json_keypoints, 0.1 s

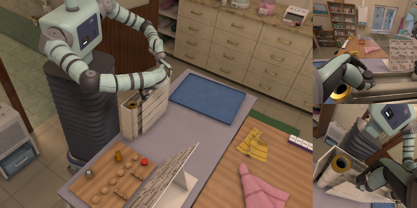R 453 -153 1099, 0 0 -100, -84 54 0, 14, tips 13 20 105, 12 57 106, 6 36 62. L 494 15 1099, 0 -74 -67, -100 0 0, 21, tips 13 -15 104, 13 -63 105, 5 -36 62. Base. Camera 821 -1034 1968, -23 68 -69, 93 36 4
{"right": {"points": [452.5, -153.2, 1219.0, 466.7, -162.0, 1099.0, 438.4, -143.8, 1099.0], "thumb": [12.7, 20.3, 105.2], "index": [12.4, 56.9, 105.6], "middle": [5.6, 36.3, 62.0]}, "left": {"points": [494.4, 104.6, 1179.4, 473.7, 15.3, 1099.2, 515.1, 15.3, 1099.2], "thumb": [12.7, -15.5, 104.3], "index": [12.8, -62.8, 105.5], "middle": [5.4, -36.2, 61.9]}, "base": [0.0, 0.0, 0.000]}

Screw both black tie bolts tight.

{"right": {"points": [451.4, -152.5, 1218.5, 457.5, -160.9, 1098.5, 444.9, -145.4, 1098.5], "thumb": [13.1, 29.3, 102.7], "index": [13.4, 49.4, 103.5], "middle": [5.6, 36.3, 60.0]}, "left": {"points": [494.0, 104.4, 1179.5, 473.5, 15.1, 1099.4, 514.8, 15.1, 1099.4], "thumb": [12.7, -15.3, 104.3], "index": [12.8, -62.0, 105.4], "middle": [5.4, -36.2, 62.0]}, "base": [0.0, 0.1, 0.000]}
